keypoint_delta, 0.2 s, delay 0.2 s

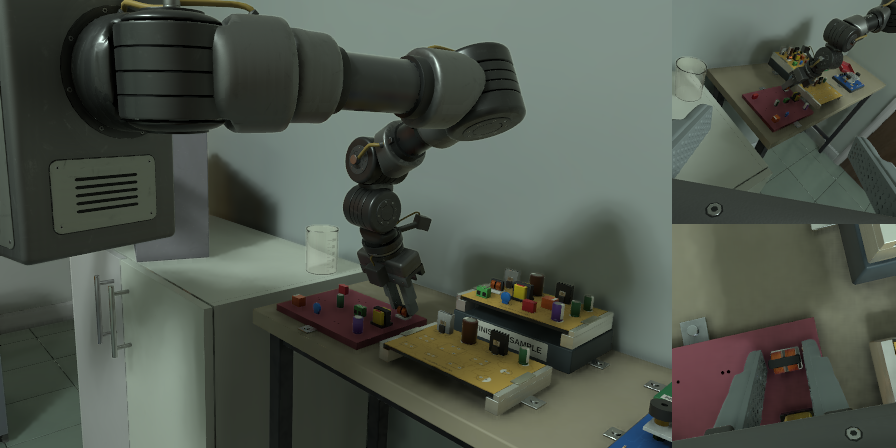R 134 348 962, 34 90 29, 65 0 -76, 30. L -427 54 1134, 94 28 -17, -13 -17 -98, 110. Base. Camera 387, 1 21 98, 100 -3 0

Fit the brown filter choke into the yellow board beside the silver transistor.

R500507500499499500499500500 L500500500 B500500500
